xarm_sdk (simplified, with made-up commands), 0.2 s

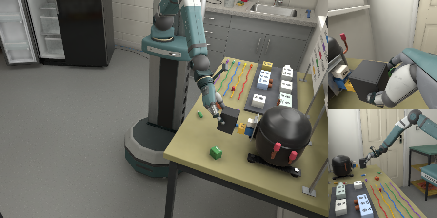R 591 491 97, 4 71 -70, 100 -7 -1, 31, tips 16 15 124, 16 77 125, 6 45 62. Base. Camera 1388 559 643, -77 -30 -57, -40 92 5
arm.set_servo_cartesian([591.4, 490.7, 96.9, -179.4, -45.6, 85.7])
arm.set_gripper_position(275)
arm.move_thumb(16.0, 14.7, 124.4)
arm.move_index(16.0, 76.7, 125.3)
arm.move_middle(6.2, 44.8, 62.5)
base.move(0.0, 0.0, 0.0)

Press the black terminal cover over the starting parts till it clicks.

arm.set_servo_cartesian([591.3, 495.7, 97.1, -179.3, -47.3, 85.2])
arm.set_gripper_position(137)
arm.move_thumb(19.1, 44.8, 117.3)
arm.move_index(18.8, 46.9, 117.4)
arm.move_middle(6.2, 44.8, 63.2)
